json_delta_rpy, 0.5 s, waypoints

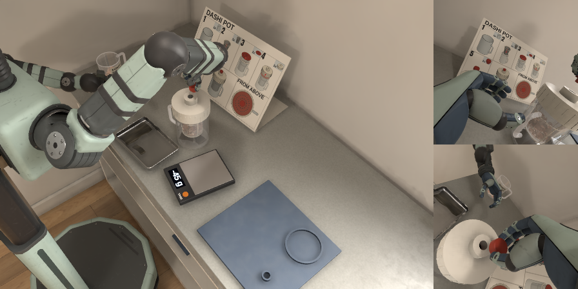R 516 -158 262, 1 0 -100, 21 98 0, 22, tips 13 23 104, 18 58 105, 3 57 105, -10 53 102. L 478 28 160, 14 -98 -17, -99 -14 0, 40, tips 13 -13 105, 18 -65 105, 4 -66 105, -10 -66 102. Base. Camera -142 -815 1130, 47 40 -78, 65 -76 0

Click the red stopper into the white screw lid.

{"right": {"position": {"x": -8.7, "y": 10.3, "z": -26.3}, "grip": 0.09, "thumb": {"thumb_x": 1.1, "thumb_y": 14.2, "thumb_z": -4.0}, "index": {"index_x": -0.1, "index_y": -9.6, "index_z": -2.0}, "middle": {"middle_x": 0.3, "middle_y": -5.7, "middle_z": -1.9}, "ring": {"ring_x": 0.0, "ring_y": 0.2, "ring_z": 0.1}}, "left": {"position": {"x": -0.2, "y": -0.1, "z": 0.2}, "rotation": {"roll": 0.0, "pitch": -0.1, "yaw": 0.1}, "thumb": {"thumb_x": 0.1, "thumb_y": -0.1, "thumb_z": 0.0}, "index": {"index_x": 0.0, "index_y": -0.1, "index_z": 0.0}, "middle": {"middle_x": -0.3, "middle_y": -0.5, "middle_z": 0.3}, "ring": {"ring_x": 0.0, "ring_y": 0.1, "ring_z": 0.0}}}
